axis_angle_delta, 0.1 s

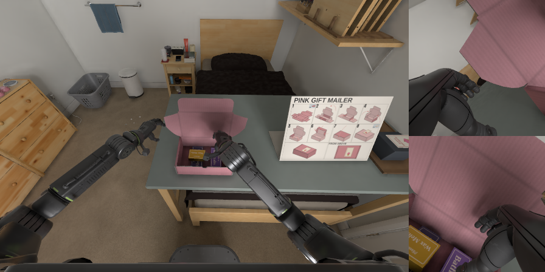R 517 -45 917, 29 19 -94, 96 -3 29, 64, tips 13 1 105, 18 77 105, 4 77 105, -11 78 102, -23 78 91. L 594 205 914, 45 -28 -84, -79 31 -53, 58, tips 12 -4 105, 18 -75 105, 4 -75 105, -10 -75 102, -23 -76 92. Base. Head 0 50. Camera 130 2 1440, 64 0 -77, 0 -100 0

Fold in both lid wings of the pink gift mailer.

right position: 0.6 -7.2 0.1; rotation: -0.23 -0.79 0.57 4.4; gripper: 6.4; thumb: 0.0 -0.1 0.0; index: 0.0 0.0 0.0; middle: 0.0 0.0 0.0; ring: 0.0 0.0 0.1; little: 0.0 0.1 0.0
left position: 0.0 0.0 0.0; gripper: 5.9; thumb: 0.0 0.0 0.0; index: 0.0 0.0 0.0; middle: 0.0 0.0 0.0; ring: 0.0 0.1 0.0; little: 0.0 0.0 0.0
base: 0.0 0.0 0.0
